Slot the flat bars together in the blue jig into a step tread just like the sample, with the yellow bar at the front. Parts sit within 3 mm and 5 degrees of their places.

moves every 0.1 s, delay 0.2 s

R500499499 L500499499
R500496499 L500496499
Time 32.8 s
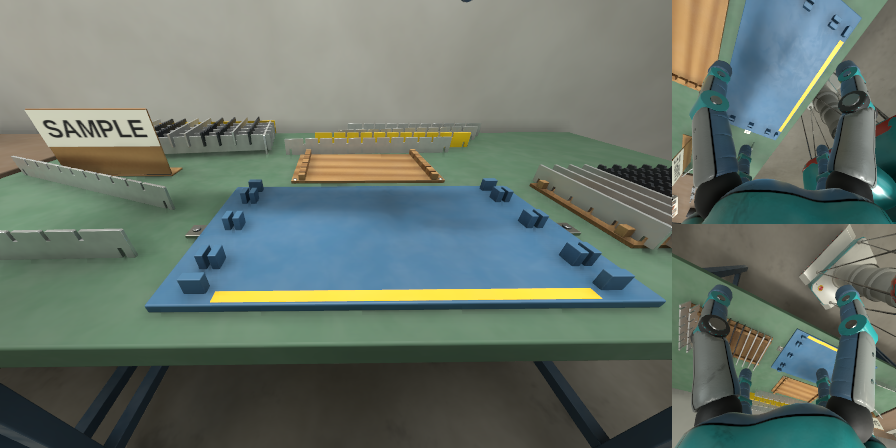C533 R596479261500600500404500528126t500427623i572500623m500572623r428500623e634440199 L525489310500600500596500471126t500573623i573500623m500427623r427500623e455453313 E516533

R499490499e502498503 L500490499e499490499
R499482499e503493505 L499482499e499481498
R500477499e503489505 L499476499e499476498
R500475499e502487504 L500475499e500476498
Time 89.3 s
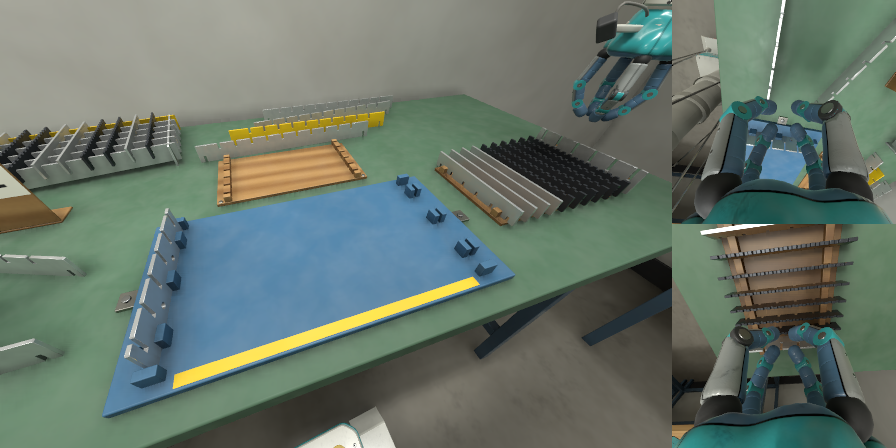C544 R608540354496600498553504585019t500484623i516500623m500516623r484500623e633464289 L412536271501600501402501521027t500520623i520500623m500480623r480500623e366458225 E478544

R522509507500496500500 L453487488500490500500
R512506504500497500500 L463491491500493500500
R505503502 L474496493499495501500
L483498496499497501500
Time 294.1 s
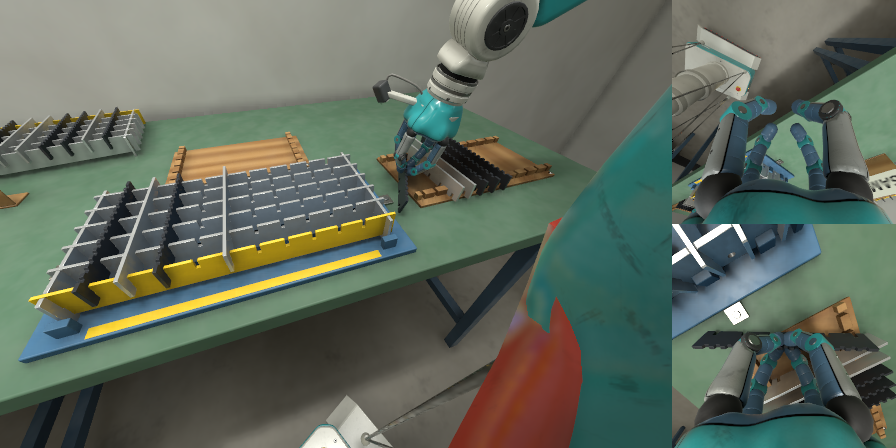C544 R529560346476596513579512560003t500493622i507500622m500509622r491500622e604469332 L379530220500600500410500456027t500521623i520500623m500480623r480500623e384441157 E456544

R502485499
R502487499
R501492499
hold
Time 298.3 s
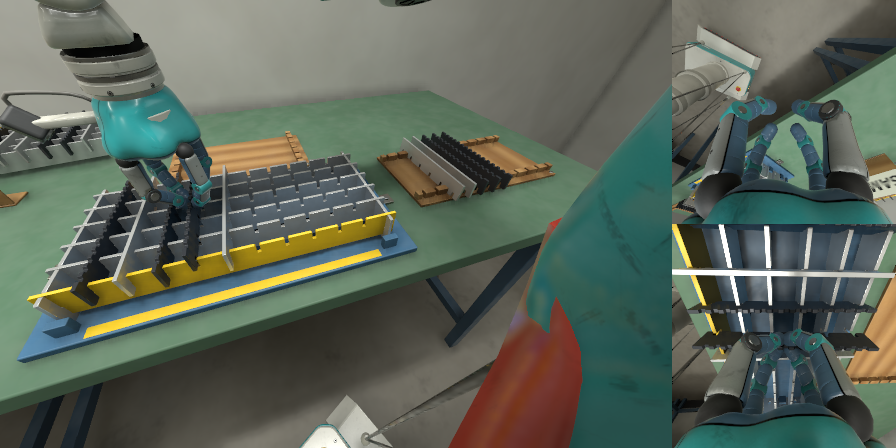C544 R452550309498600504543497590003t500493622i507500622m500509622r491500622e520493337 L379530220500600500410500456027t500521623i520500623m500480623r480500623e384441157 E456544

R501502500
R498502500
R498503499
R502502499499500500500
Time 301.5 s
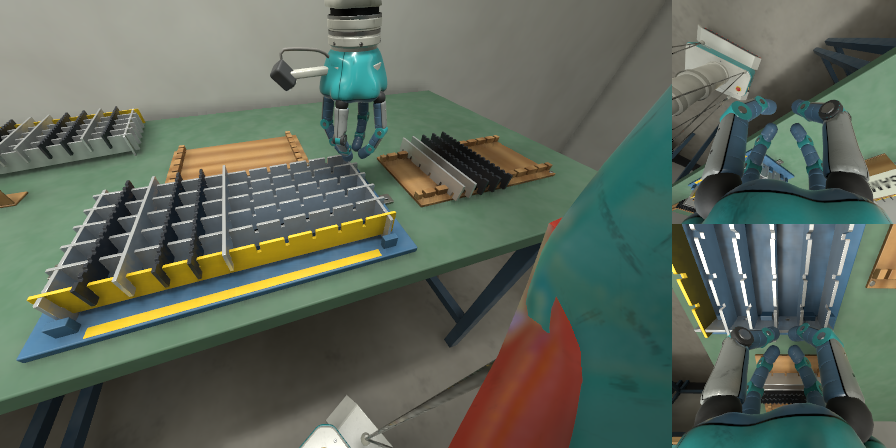C544 R508546337502600500544499590019t500484623i516500623m500516623r484500623e574480346 L379530220500600500410500456027t500521623i520500623m500480623r480500623e384441157 E456544

R554501526
R548502523
R540502519500500499500
R529503514
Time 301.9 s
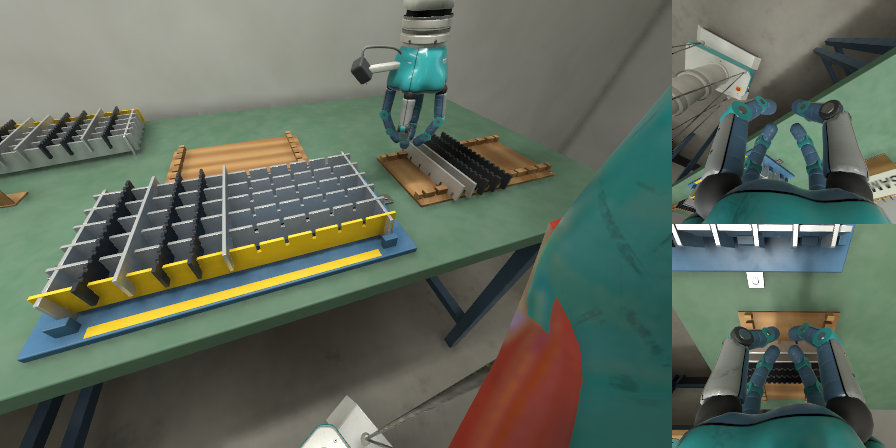C544 R531547348504600501544497590019t500484623i516500623m500516623r484500623e594469339 L379530220500600500410500456027t500521623i520500623m500480623r480500623e384441157 E456544

R519504509
R510502505
hold
hold
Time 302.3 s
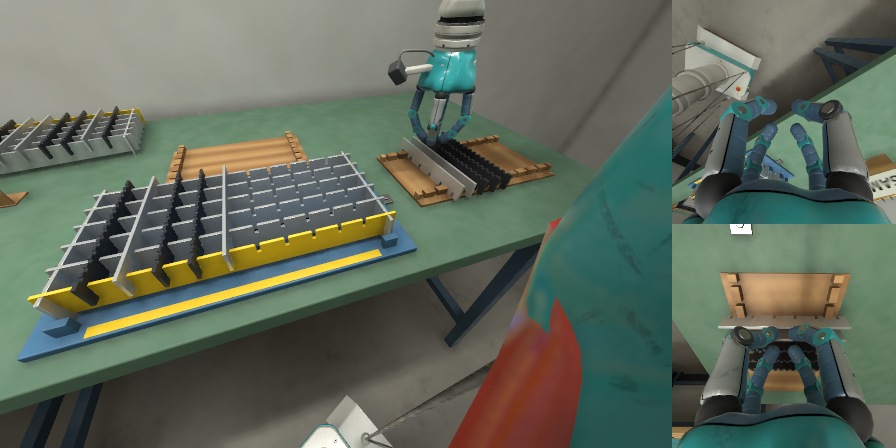C544 R542549353504600501544497590019t500484623i516500623m500516623r484500623e602463333 L379530220500600500410500456027t500521623i520500623m500480623r480500623e384441157 E456544

hold
R500506499501501500500
R501514499
R501520499
R502523500500500499500
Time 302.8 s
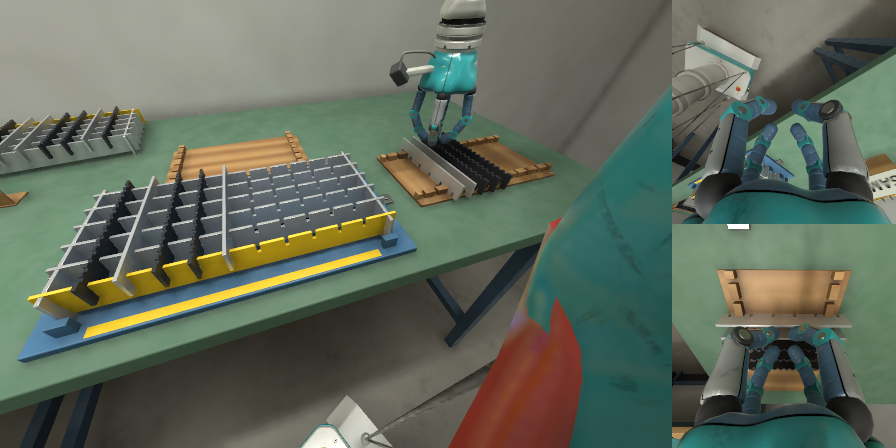C544 R542550354505600502545496589019t500484623i516500623m500516623r484500623e602463333 L379530220500600500410500456027t500521623i520500623m500480623r480500623e384441157 E456544

R501519500
R501513500t500504500i496500500m500495500r504500500
R501506499t500505500i495500500m500494500r505500500
Rt500505500i495500500r505500500
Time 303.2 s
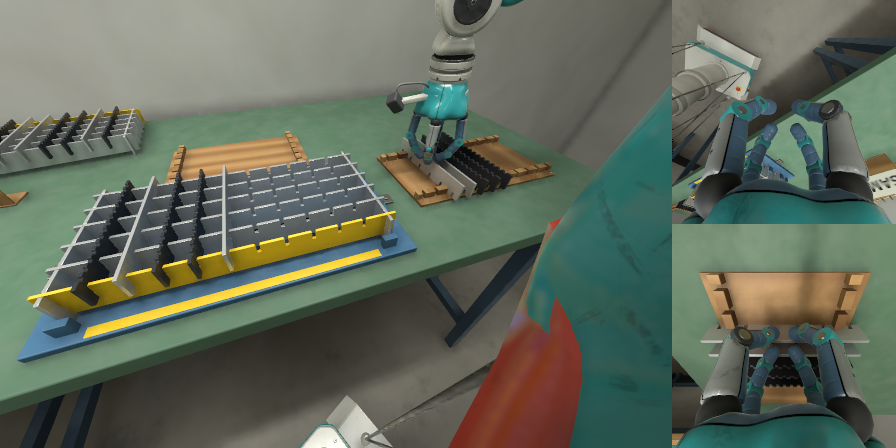C544 R542559354506600502545496589019t500484623i516500623m500516623r484500623e600469335 L379530220500600500410500456027t500521623i520500623m500480623r480500623e384441157 E456544

Rt500505500i495500500m500494500r505500500
Rt500505500i495500500m500494500r505500500
Rt500500499i494500500m500499499r506500500
Rt500505497i493500496m500491495r507500496
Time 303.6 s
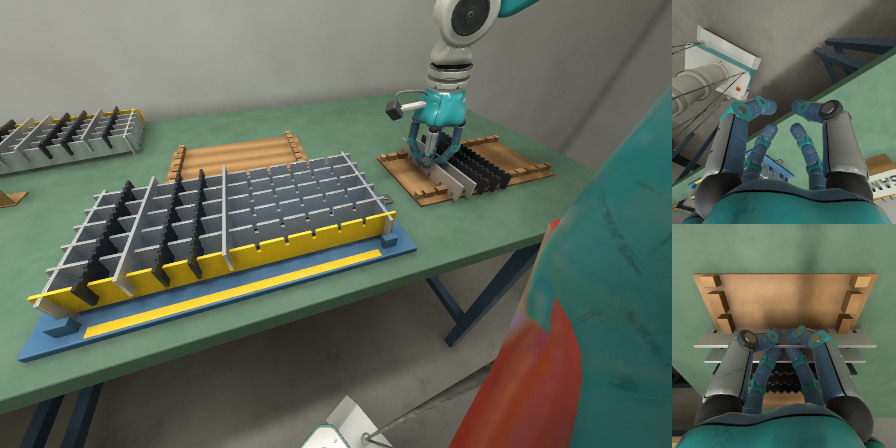C544 R543561354505600502545496589009t500489624i511500624m500511624r488500623e600470335 L379530220500600500410500456027t500521623i520500623m500480623r480500623e384441157 E456544

Rt500513492i482500488m500481487r517500488
Rt500519488i474500480m500472480r525500480
Rt500519487i473500479m500472479r526500480
R500498500t500518488r525500481
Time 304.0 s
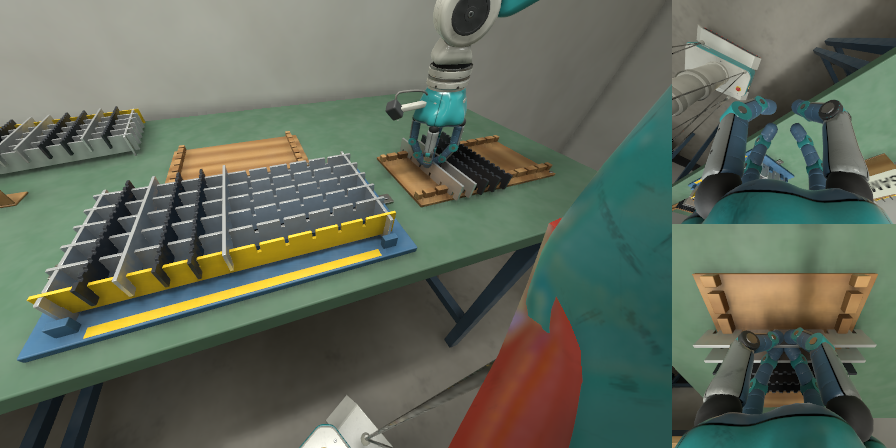C544 R543561354505600502545496589005t500491623i509500623m500509623r491500623e600470335 L379530220500600500410500456027t500521623i520500623m500480623r480500623e384441157 E456544

R500492500
R499484499
R492475495
R481471489501500501500
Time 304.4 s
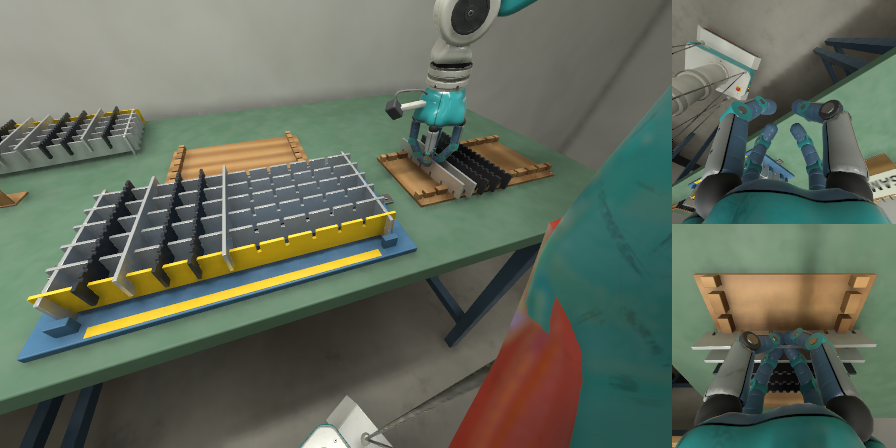C544 R542560354505600502545496589003t500492622i508500623m500508623r492500622e600469335 L379530220500600500410500456027t500521623i520500623m500480623r480500623e384441157 E456544

R466473482
R454477475501500502500
R447481472e467517519
R445484471501500502500
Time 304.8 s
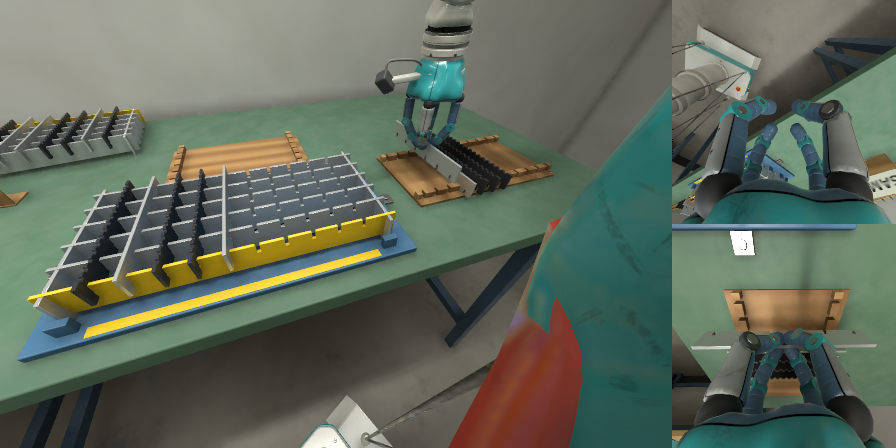C544 R534550349505600503545495589003t500492622i508500623m500508623r492500622e598467336 L379530220500600500410500456027t500521623i520500623m500480623r480500623e384441157 E456544

R444487470
R444490469501500502500
R444492469501500502500
R444494470501500502500
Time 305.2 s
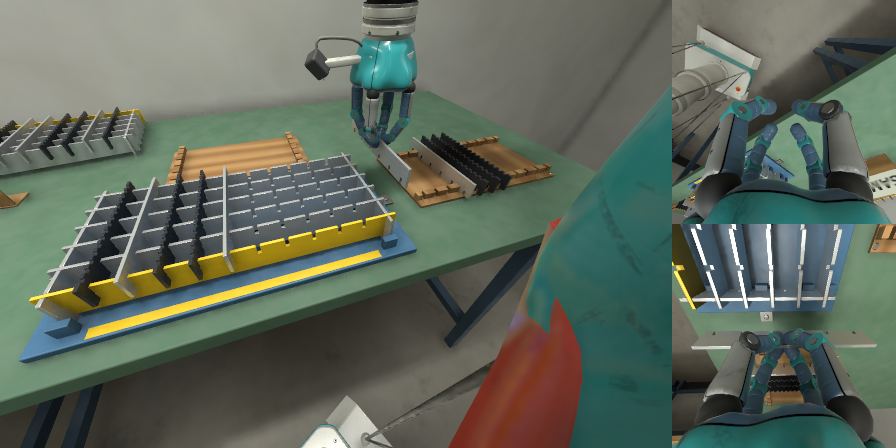C544 R511543337502600504545495589003t500492622i508500623m500508623r492500622e581477344 L379530220500600500410500456027t500521623i520500623m500480623r480500623e384441157 E456544

R444496470501500502500
R447498471502500502500
R454501474
R463504479501500502500
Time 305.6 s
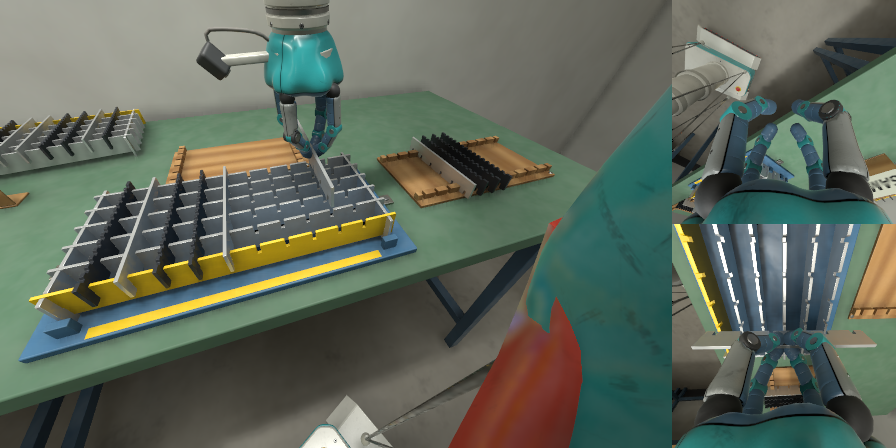C544 R487541324500600505545495589003t500492622i508500623m500508623r492500622e555486347 L379530220500600500410500456027t500521623i520500623m500480623r480500623e384441157 E456544

R475508486
R487509492
R495505497
hold
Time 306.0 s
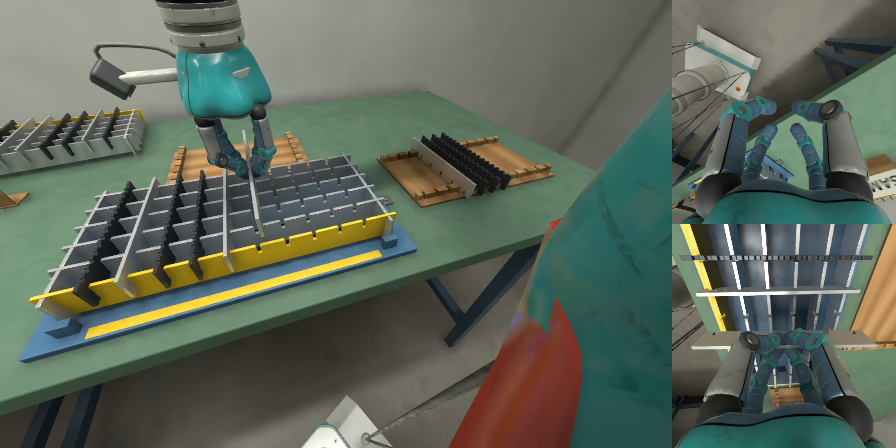C544 R470543315498600507545495589003t500492622i508500623m500508623r492500622e537490344 L379530220500600500410500456027t500521623i520500623m500480623r480500623e384441157 E456544

hold
hold
R501500499
R500502499
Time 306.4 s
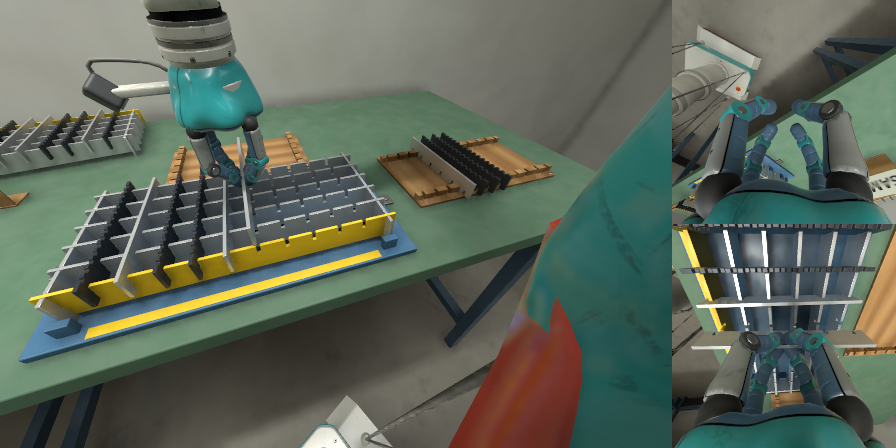C544 R469545315498600507545495589003t500492622i508500623m500508623r492500622e535491343 L379530220500600500410500456027t500521623i520500623m500480623r480500623e384441157 E456544

R500504499
R500504499
R500504500i473500479m501474481r524500482
R501504500
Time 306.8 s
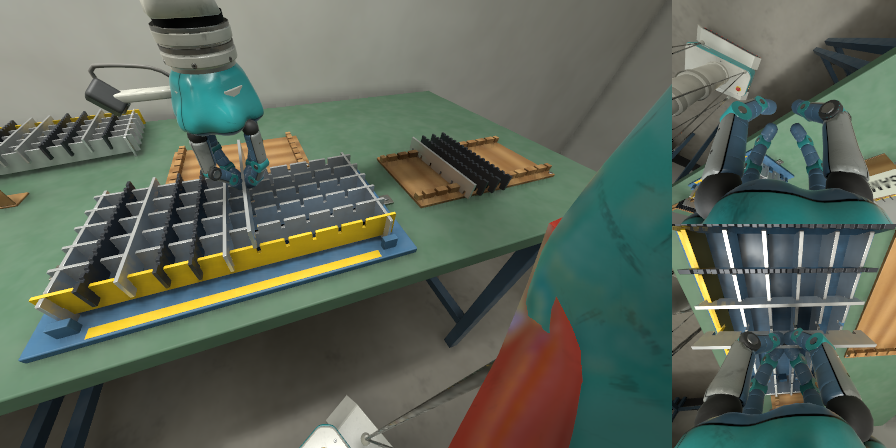C544 R469546314498600507545495589003t500492622i508500623m500508623r492500622e535492343 L379530220500600500410500456027t500521623i520500623m500480623r480500623e384441157 E456544

R503503499
R504502498
R501501499
R498502500
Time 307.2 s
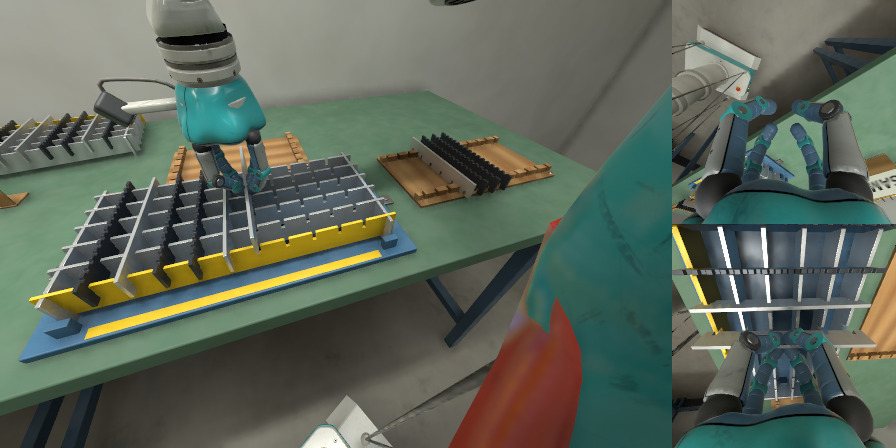C544 R469549314498600507545495589003t500492622i508500623m500508623r492500622e535493343 L379530220500600500410500456027t500521623i520500623m500480623r480500623e384441157 E456544

R498502500
R501502500
R504502499
R503502499
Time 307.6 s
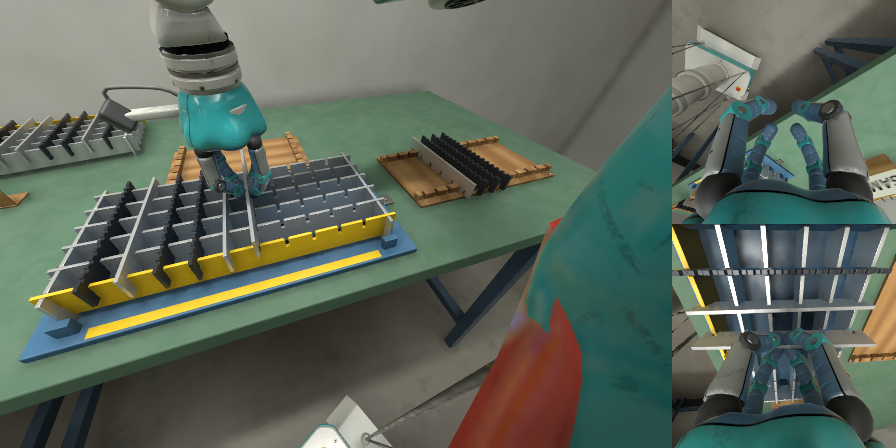C544 R469550314498600507545495589003t500492622i508500623m500508623r492500622e535494343 L379530220500600500410500456027t500521623i520500623m500480623r480500623e384441157 E456544

R499502500
R498503500
R501502500
R503502499499500500500t500517489i473500478m501474481
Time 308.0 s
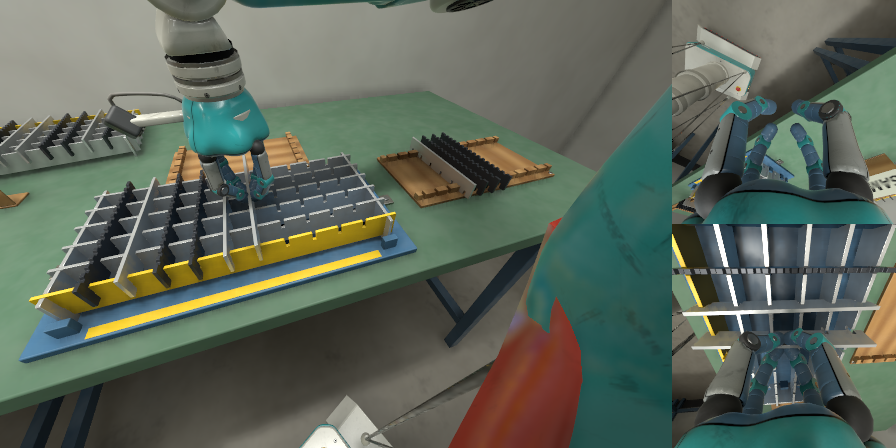C544 R469551314498600507545495589003t500492622i508500623m500508623r492500622e536495343 L379530220500600500410500456027t500521623i520500623m500480623r480500623e384441157 E456544

R503503499497500499500
R501504500496500499500
R500505501496500499500
R500503501497500499500t500510494i483500489m501484490r514500491
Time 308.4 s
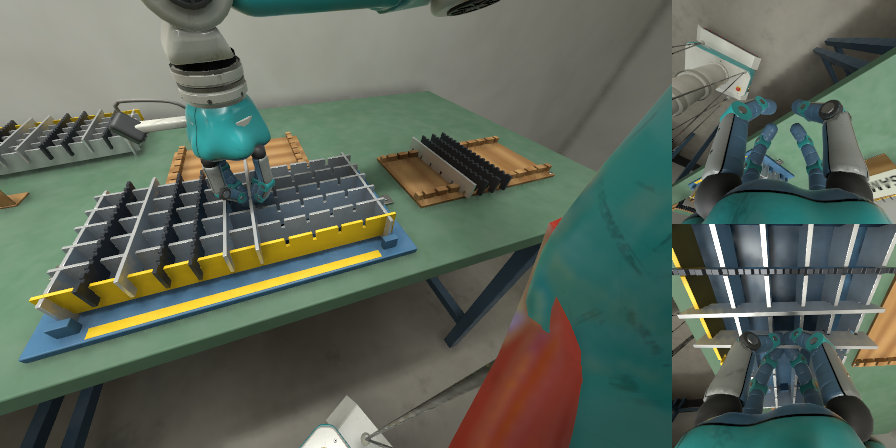C544 R469553314498600505545496589003t500492622i508500623m500508623r492500622e536495342 L379530220500600500410500456027t500521623i520500623m500480623r480500623e384441157 E456544

Rt500501499i498500499m500498499r502500499
Rt500499500i501500500m500501500r499500500
Rt500498500i503500500m500502500r498500500
Rt500497500i503500500m500503500r497500500
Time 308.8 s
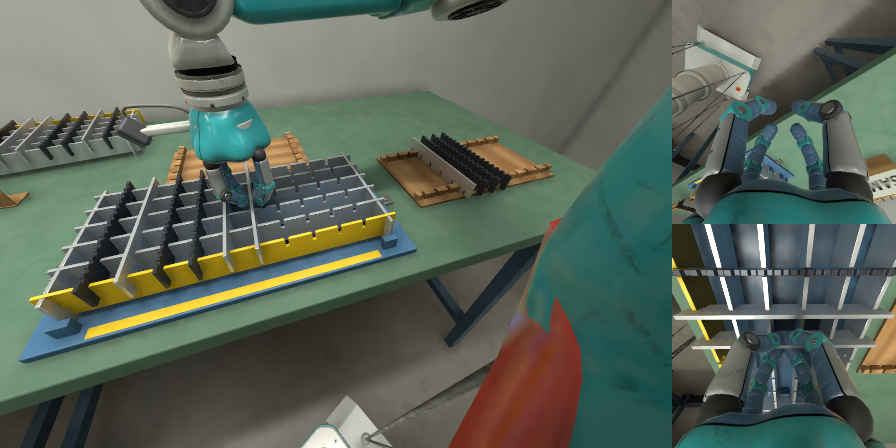C544 R469554315499600501545500589005t500491622i509500623m500509623r491500623e536496342 L379530220500600500410500456027t500521623i520500623m500480623r480500623e384441157 E456544

hold
Rr498500500
R501498499t500491501i507500500m500507500r492500500
R501496499t500488501i507500500m500508500r489500500
R501493498t500492501i503500500m500503500r493500501
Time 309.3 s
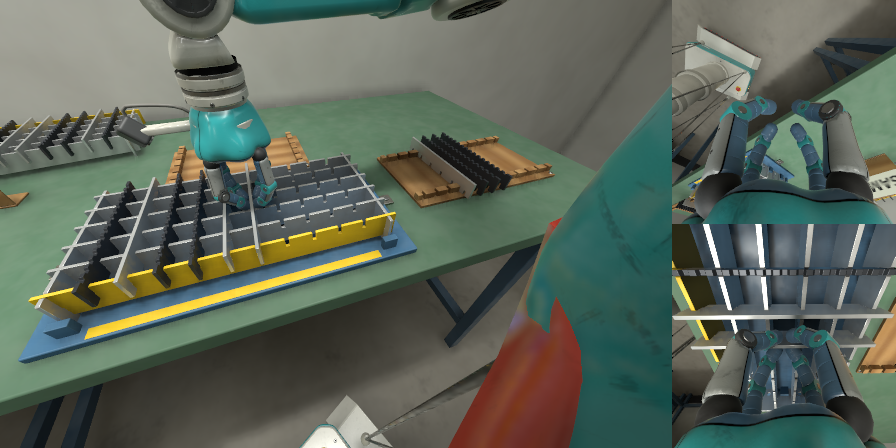C544 R469555315499600501545500589010t500489622i512500623m500512623r488500622e537496342 L379530220500600500410500456027t500521623i520500623m500480623r480500623e384441157 E456544

R501488498t500494502
R506485502t500499500i498500499m500497499r501500500
R519486509t500509496i487500493m500487493r512500494
R534489516t500502499i498500499m500498499r501500499
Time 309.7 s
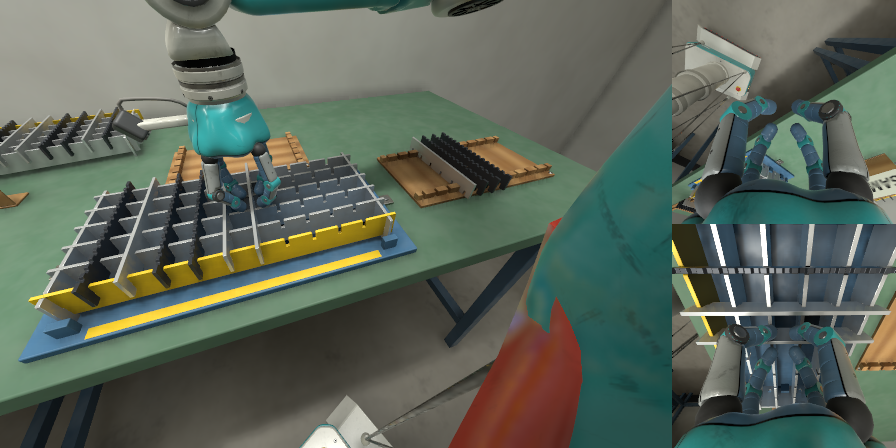C544 R469552315500600501545500589023t500480623i517500623m500517623r481500623e536495343 L379530220500600500410500456027t500521623i520500623m500480623r480500623e384441157 E456544

R546491521499500500500t500507497i490500495m500490495r509500496
R552493523t500511495i485500491m500485491r515500492
R555495524499500501500t500515492i479500486m500479486r521500487
R556496525t500494504i510500505m500510505r493500505
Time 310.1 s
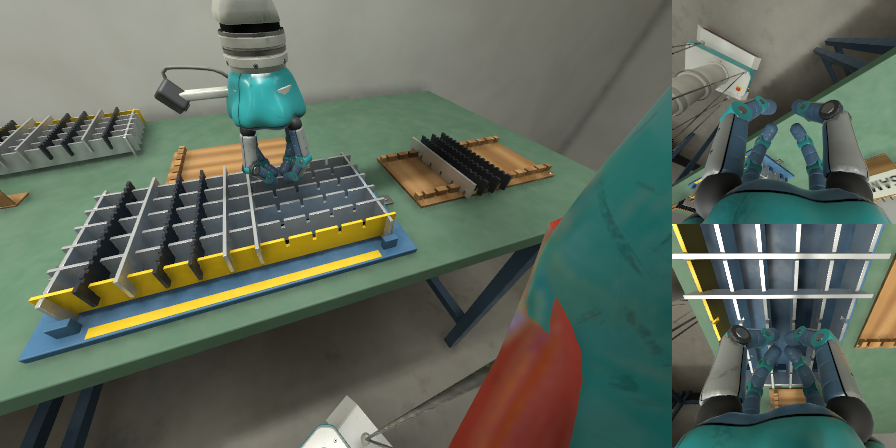C544 R482547321499600500545500589012t500485621i510500620m500510620r486500620e551490346 L379530220500600500410500456027t500521623i520500623m500480623r480500623e384441157 E456544

R556497526t500492505i510500505m500510505
R555497526
R556497526499500501500t500497502
R556498525
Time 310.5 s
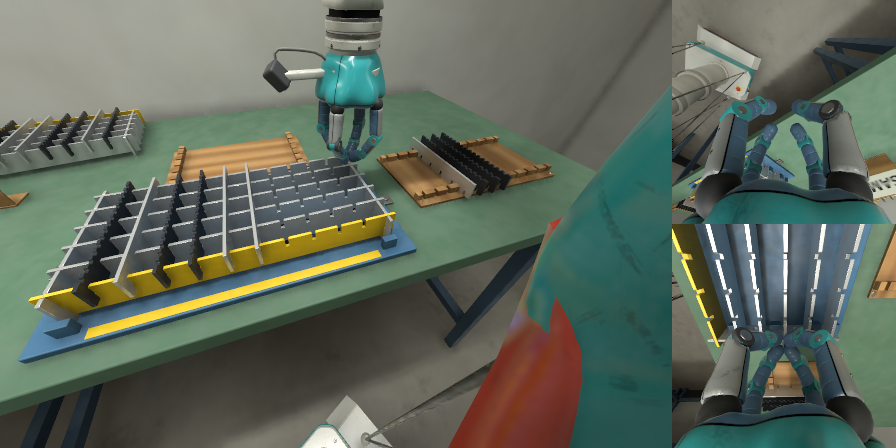C544 R505546332498600500545501589011t500487621i511500621m500511621r489500621e577481345 L379530220500600500410500456027t500521623i520500623m500480623r480500623e384441157 E456544

R557499525
R556499526
R556499527500500500500
R555500526
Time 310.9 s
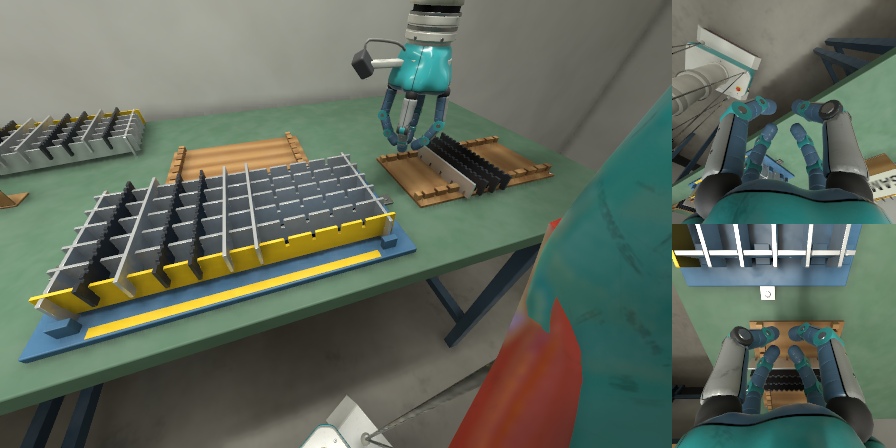C544 R529546343497600499545502589019t500484623i516500623m500516623r484500623e599466336 L379530220500600500410500456027t500521623i520500623m500480623r480500623e384441157 E456544

R554501525499499501500
R550501523
R543501519
R533503514500500500500
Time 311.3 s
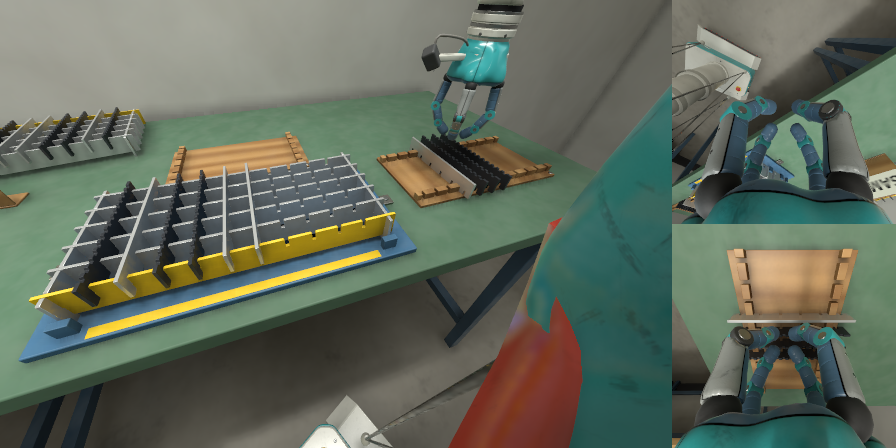C544 R553547355496600499545503589019t500484623i516500623m500516623r484500623e608452326 L379530220500600500410500456027t500521623i520500623m500480623r480500623e384441157 E456544

R522503510
R513503506
hold
R502499500
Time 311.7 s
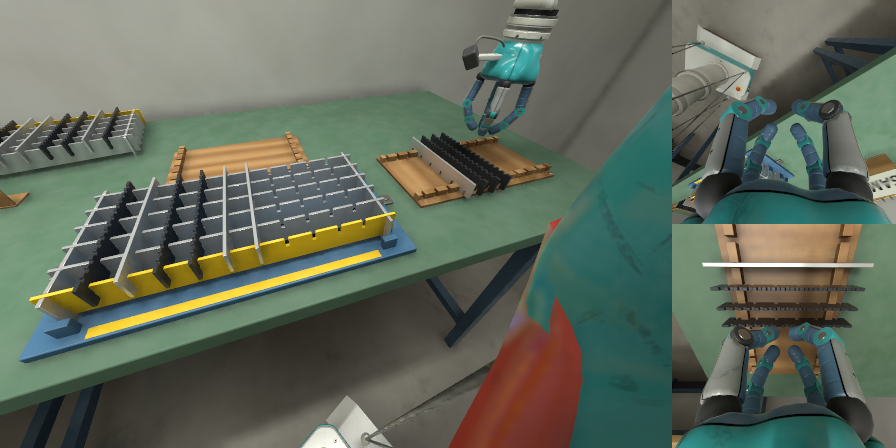C544 R567548362495600498545504589019t500484623i516500623m500516623r484500623e609448323 L379530220500600500410500456027t500521623i520500623m500480623r480500623e384441157 E456544

hold
hold
R499504499
R499509499
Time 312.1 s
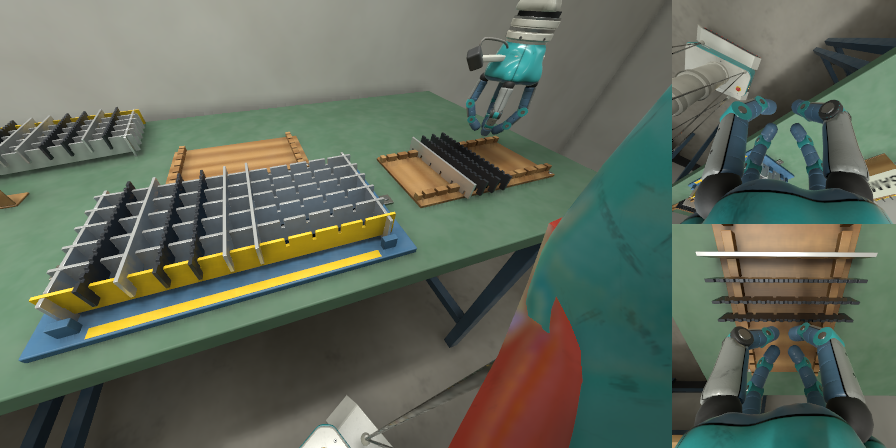C544 R569549362495600498544504589019t500484623i516500623m500516623r484500623e609448322 L379530220500600500410500456027t500521623i520500623m500480623r480500623e384441157 E456544

R499516500
R498520500
R498520499
R499517499
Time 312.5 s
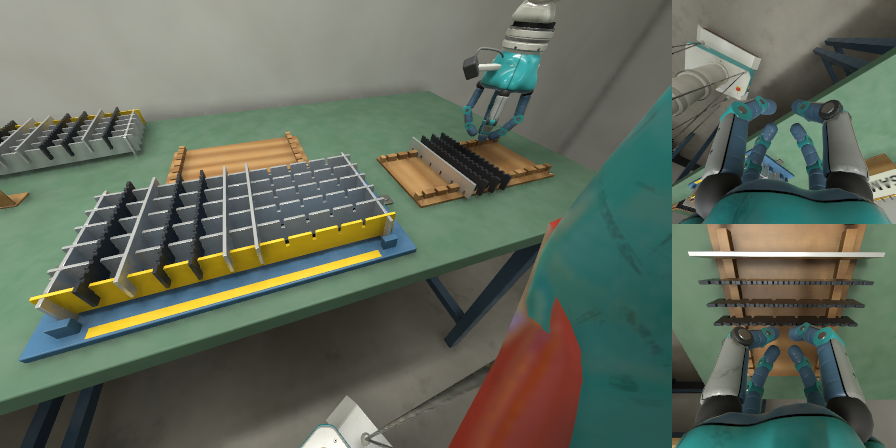C544 R568553362495600498545504589019t500484623i516500623m500516623r484500623e609451324 L379530220500600500410500456027t500521623i520500623m500480623r480500623e384441157 E456544

R499512500
R500508500t500505500i497500500m500496500r504500500
R500504499i496500500r505500500
Rt500506500i496500500m500495500r505500500
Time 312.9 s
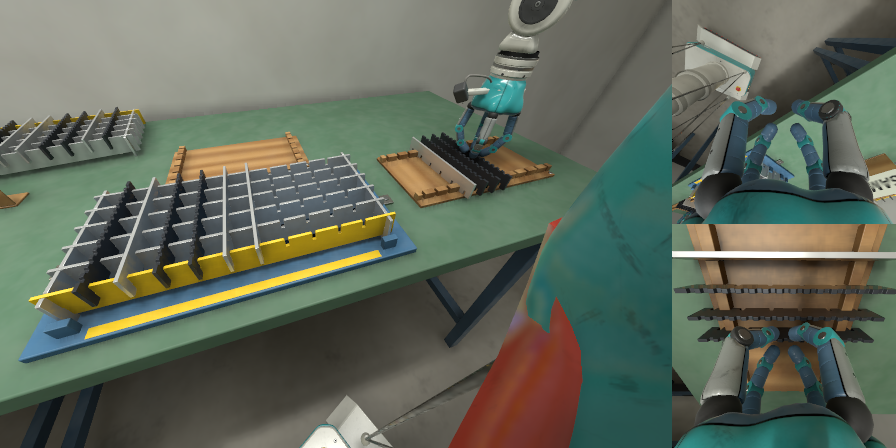C544 R568561362495600498545504589019t500484623i516500623m500516623r484500623e608457327 L379530220500600500410500456027t500521623i520500623m500480623r480500623e384441157 E456544

Rt500506500i495500500m500495500r505500500
R501499500t500505500i495500500m500495500r505500500
Rt500500499i495500500m500497500r501500500
Ri497500500m500500499
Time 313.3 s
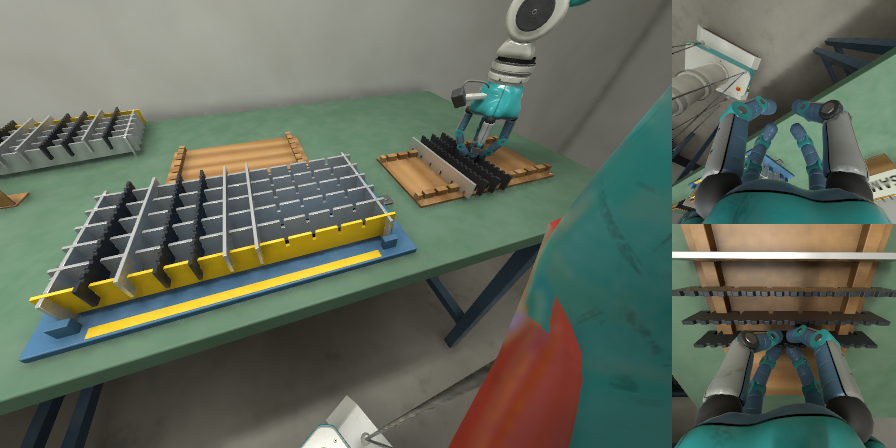C544 R567562362495600498545504589009t500489624i512500623m500512623r488500623e608457327 L379530220500600500410500456027t500521623i520500623m500480623r480500623e384441157 E456544

Rt500510495i490500494m500488493r512500493
Rt500518490i480500486m500478486r523500485
Rt500522486i473500479m500472479r529500478
R500498500t500520487i475500481m500473480r528500480
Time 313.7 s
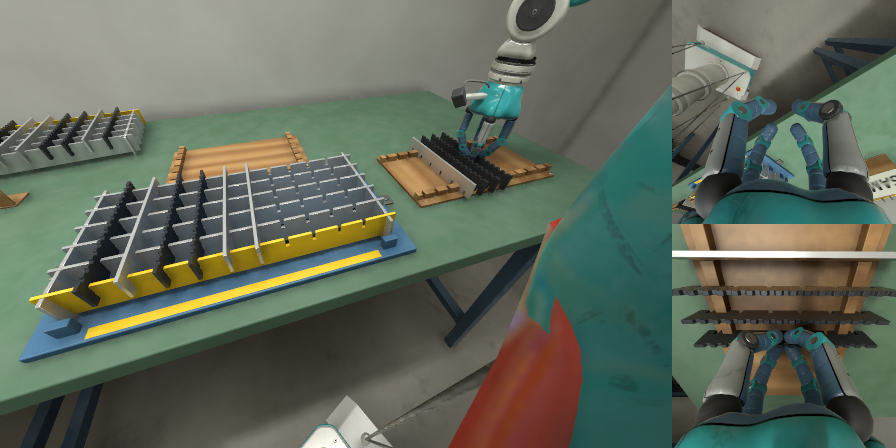C544 R568562362495600498545504589007t500490623i510500624m500510623r490500623e608457327 L379530220500600500410500456027t500521623i520500623m500480623r480500623e384441157 E456544

R500493500r527500480
R499486499
R494478496
R485474492
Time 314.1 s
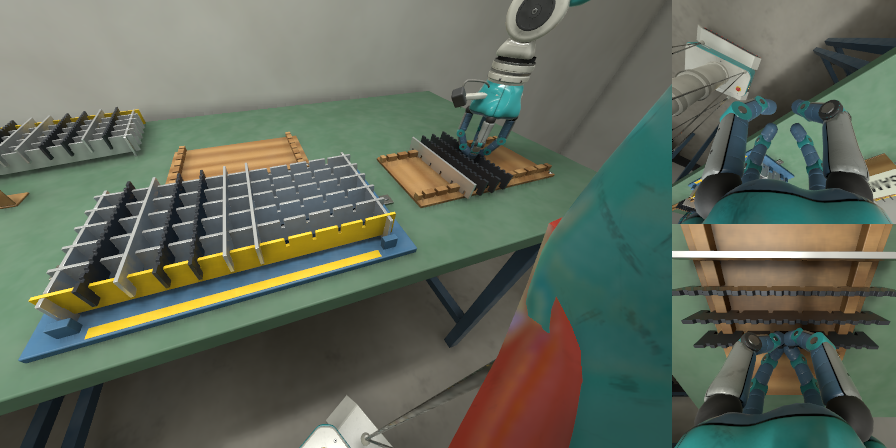C544 R568561362495600498545504589003t500492623i508500622m500508622r492500623e608457327 L379530220500600500410500456027t500521623i520500623m500480623r480500623e384441157 E456544

R471476486501500500500
R458481480
R451486475501500500500
R449489474502500499500
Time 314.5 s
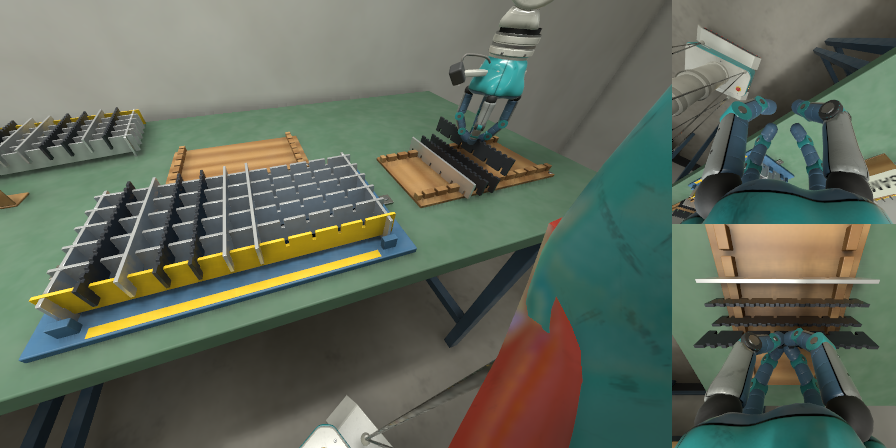C544 R561552359495600499545503589003t500492623i508500622m500508622r492500623e608452325 L379530220500600500410500456027t500521623i520500623m500480623r480500623e384441157 E456544

R448490474e482523520
R447491474501500500500
R446493473501500500500
R447495473501500500500
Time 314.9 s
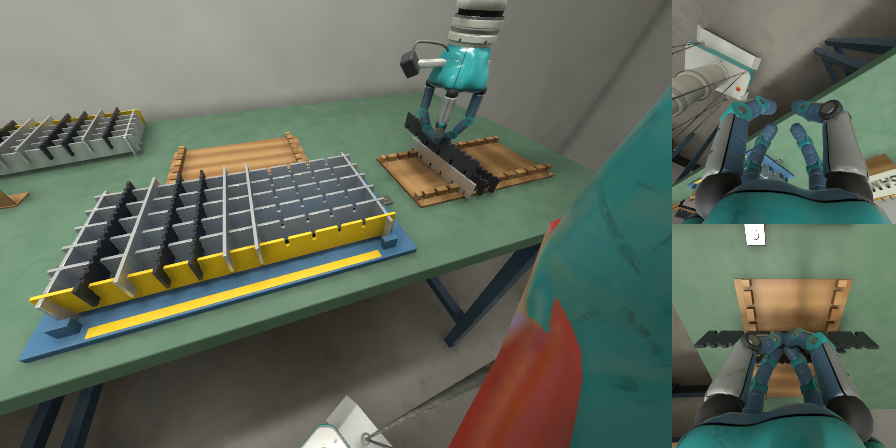C544 R539547348496600501544501590003t500492623i508500622m500508622r492500623e604460331 L379530220500600500410500456027t500521623i520500623m500480623r480500623e384441157 E456544

R447495474502500500500
R447495474
R448496473501501500500
R448497473502501500500
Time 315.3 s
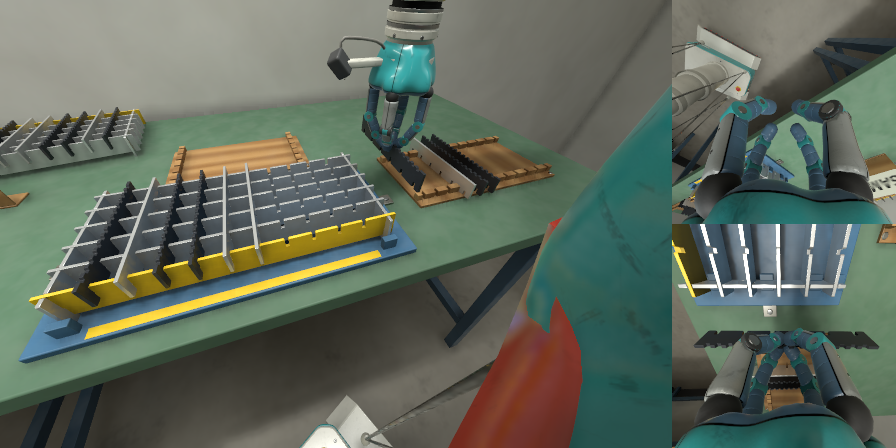C544 R516545337497600503544499590003t500492623i508500622m500508622r492500623e588474342 L379530220500600500410500456027t500521623i520500623m500480623r480500623e384441157 E456544

R449498474502500500500e438520507
R451498475
R458499478501500500500
R466501482
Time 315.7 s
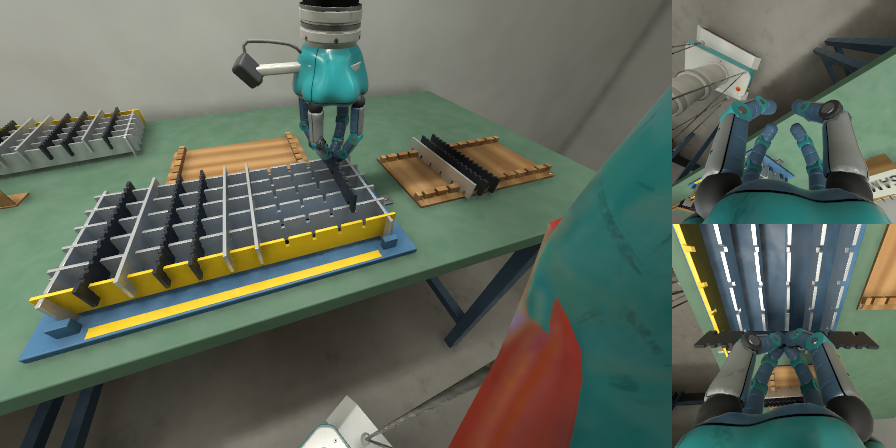C544 R494544326498600505545496589003t500492623i508500622m500508622r492500623e564485347 L379530220500600500410500456027t500521623i520500623m500480623r480500623e384441157 E456544

R477502488501500501500i475499480
R486502492
R493501496
hold
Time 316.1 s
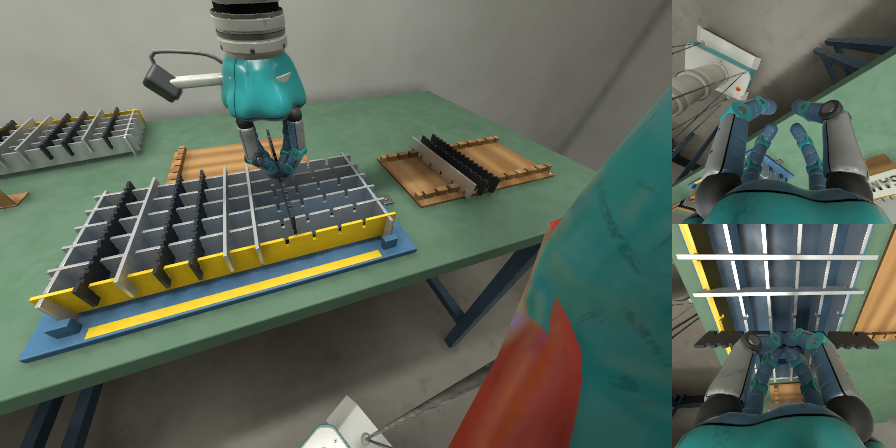C544 R479544318498600506545495589003t500492623i508500622m500508622r492500623e546490346 L379530220500600500410500456027t500521623i520500623m500480623r480500623e384441157 E456544

hold
hold
hold
hold
R501501500
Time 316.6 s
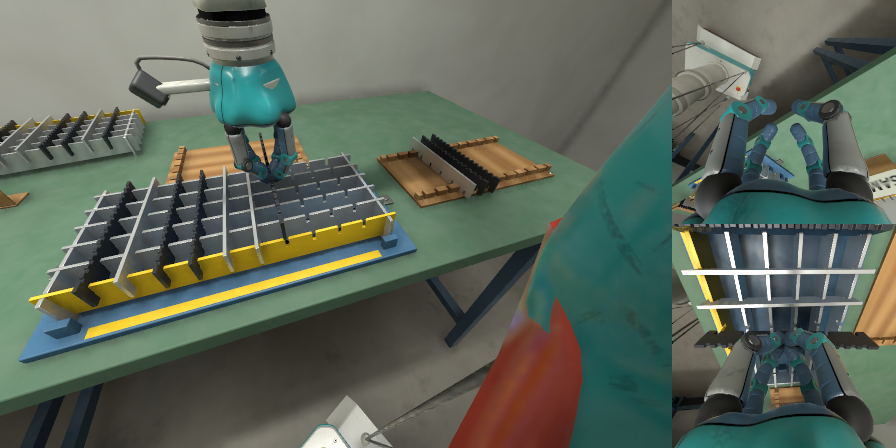C544 R477545317497600506545495589003t500492623i508500622m500508622r492500623e544491345 L379530220500600500410500456027t500521623i520500623m500480623r480500623e384441157 E456544

R501503500499500500500
R500504500
R500504500499500500500
R501504499498500500500
